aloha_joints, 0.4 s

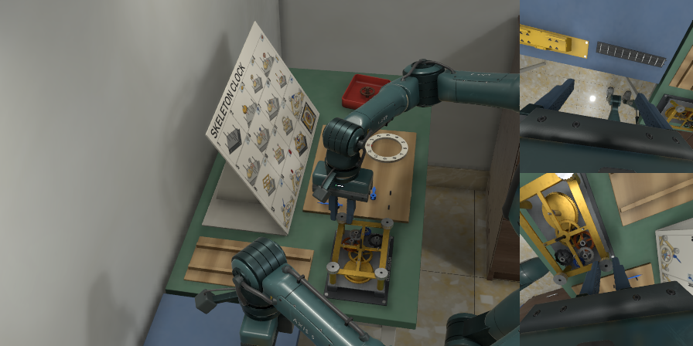R joints 71 28 -72 99 -105 102 163, 455 -95 76, 0 0 -100, 99 -11 0, 22. L joints 97 51 -88 85 94 -98 34, 515 307 173, 0 0 -100, 0 -100 0, 110. Torso joints 339. Base. Camera 323 913 1139, 21 -70 -68, -97 -22 -7
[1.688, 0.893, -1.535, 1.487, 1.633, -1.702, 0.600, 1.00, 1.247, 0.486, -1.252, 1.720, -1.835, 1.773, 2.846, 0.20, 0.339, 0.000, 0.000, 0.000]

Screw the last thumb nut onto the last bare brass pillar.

[1.688, 0.893, -1.535, 1.487, 1.633, -1.702, 0.600, 1.00, 1.258, 0.490, -1.267, 1.722, -1.826, 1.761, 2.646, 0.34, 0.339, 0.000, 0.000, 0.000]
